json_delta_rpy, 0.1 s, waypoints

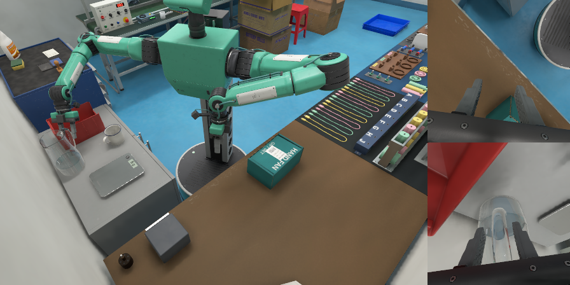R 531 -517 104, 47 19 -86, -39 92 0, 42. L 419 235 193, 14 2 -99, -98 -13 -14, 50. Base. Camera 1058 510 931, -63 -29 -72, -38 93 -5

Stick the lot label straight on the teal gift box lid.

{"right": {"position": {"x": -0.8, "y": 0.0, "z": 0.5}, "rotation": {"roll": -0.1, "pitch": 0.0, "yaw": 0.0}}, "left": {"rotation": {"roll": -0.1, "pitch": 0.0, "yaw": 0.0}}, "base": {"forward": -0.1, "left": 0.0, "turn_left": -0.1}}
